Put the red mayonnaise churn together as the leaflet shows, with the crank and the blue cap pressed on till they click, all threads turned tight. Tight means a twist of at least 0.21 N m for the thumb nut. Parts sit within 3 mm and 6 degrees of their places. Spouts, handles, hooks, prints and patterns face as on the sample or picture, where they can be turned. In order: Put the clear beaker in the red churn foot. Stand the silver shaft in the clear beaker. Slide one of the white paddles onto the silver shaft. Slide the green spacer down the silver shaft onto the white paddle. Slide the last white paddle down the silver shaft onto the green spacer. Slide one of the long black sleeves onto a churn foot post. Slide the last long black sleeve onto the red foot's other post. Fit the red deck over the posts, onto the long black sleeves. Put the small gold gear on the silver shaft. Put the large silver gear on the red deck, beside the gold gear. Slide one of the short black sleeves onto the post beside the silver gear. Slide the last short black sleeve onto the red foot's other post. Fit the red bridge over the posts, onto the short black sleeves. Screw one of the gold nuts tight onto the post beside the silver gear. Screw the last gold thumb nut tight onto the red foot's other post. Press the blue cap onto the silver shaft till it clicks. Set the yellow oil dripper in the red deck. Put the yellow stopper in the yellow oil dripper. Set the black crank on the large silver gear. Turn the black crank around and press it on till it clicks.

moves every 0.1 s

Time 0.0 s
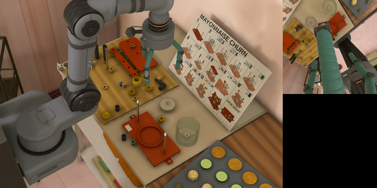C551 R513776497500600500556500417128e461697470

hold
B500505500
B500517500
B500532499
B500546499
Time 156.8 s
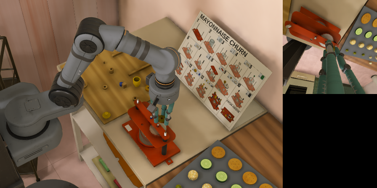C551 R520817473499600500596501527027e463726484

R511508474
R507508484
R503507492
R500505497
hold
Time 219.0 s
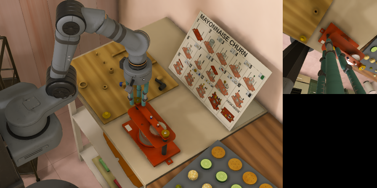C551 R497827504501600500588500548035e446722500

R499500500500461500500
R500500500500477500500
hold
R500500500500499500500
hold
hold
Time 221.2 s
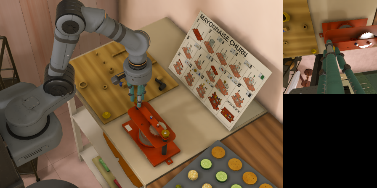C551 R497827504500600499591500459027e446723502

R500500500500554500500
R500500500500554500500
R500500500500554500500
R500500500500554500500
R500500500500554499500
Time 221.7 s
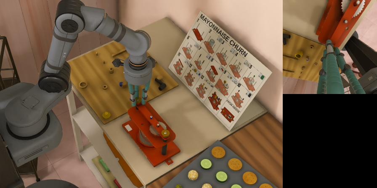C551 R497827504500600499514499401027e446724504

R500500500500555499500
R499500500500554500500
R499500500500554500500
R499500500500554500500
R499500500500555500500
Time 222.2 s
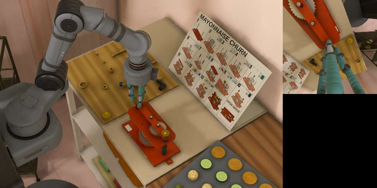C551 R497827504500600499423499436027e445725506

R499500501500555500500
R499500501500554500500
R499500501500554500500
R500500501500554500500
R500500501500554500500
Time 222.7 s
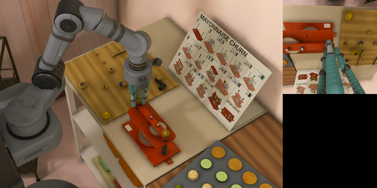C551 R497827504500600500402500522027e445726507

R500500501500554500500
R500500501500554500500
R500500501500553500500
R500500501500548500500
R500500501500539500500
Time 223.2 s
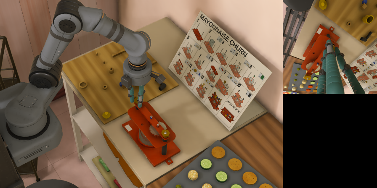C551 R497827504500600500472500596027e444727507

R500500501500523500500
hold
hold
hold
R500500501500500500510
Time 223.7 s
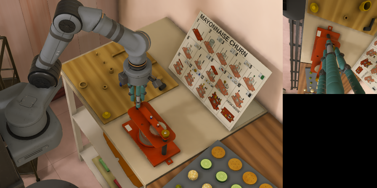C551 R497827504500600500492500600027e444727508

R500500501500500500508
hold
hold
hold
hold
R500500499500484500500
